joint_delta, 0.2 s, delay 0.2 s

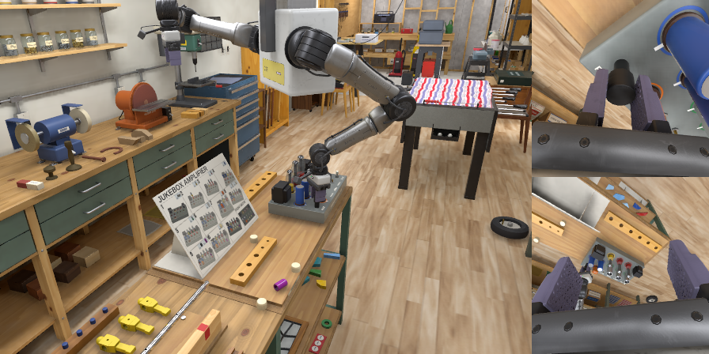R joints 106 45 -87 121 -73 96 -103, 415 -170 626, 0 0 -100, 0 -100 0, 94. L joints -63 3 -19 121 -18 -60 20, -35 143 117, 0 0 -100, 0 -100 0, 28. Torso joints 660. Base. Camera 624 1345 808, -32 -86 -41, -93 36 -2

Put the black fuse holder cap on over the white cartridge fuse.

R501500500499501501500500 L501498499501498496499472 B500500500
